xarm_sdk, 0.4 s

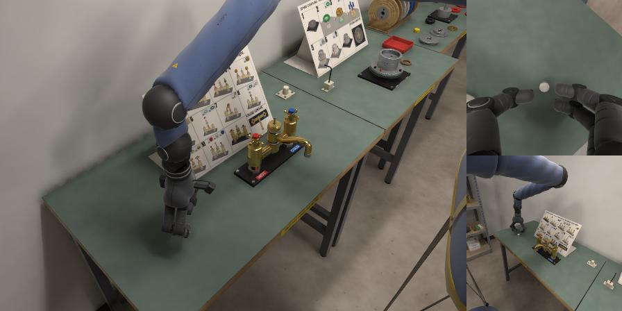R 702 48 55, 0 1 -100, -24 97 1, 33, tips 0 -28 159, 15 27 160, -15 27 160. Camera 313 507 844, 34 -64 -69, -88 -47 0
arm.set_servo_cartesian([702.4, 47.7, 54.8, 179.6, -0.1, -166.1])
arm.set_gripper_position(183)
arm.move_thumb(0.0, -28.4, 158.6)
arm.move_index(15.2, 26.9, 159.9)
arm.move_middle(-15.2, 26.7, 160.0)

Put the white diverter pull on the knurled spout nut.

arm.set_servo_cartesian([702.4, 47.3, 13.2, 179.6, -0.1, -166.1])
arm.set_gripper_position(185)
arm.move_thumb(0.0, -28.9, 158.1)
arm.move_index(15.2, 27.0, 159.8)
arm.move_middle(-15.2, 26.6, 159.9)
